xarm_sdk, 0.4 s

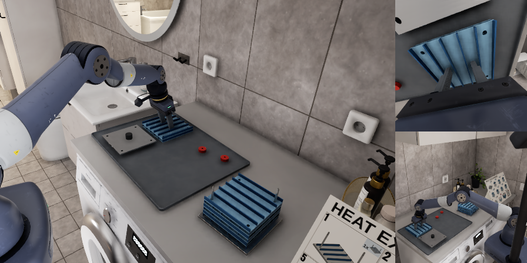R 639 414 34, 25 4 -97, -20 98 -1, 48. Base. Camera 239 -547 618, 42 75 -51, 88 -47 5
arm.set_servo_cartesian([638.7, 414.4, 34.1, -179.6, 14.6, -168.1])
arm.set_gripper_position(369)
base.move(0.0, 0.0, 0.0)

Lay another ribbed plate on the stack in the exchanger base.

arm.set_servo_cartesian([639.4, 414.4, 34.7, -179.9, 14.6, -168.2])
arm.set_gripper_position(2)
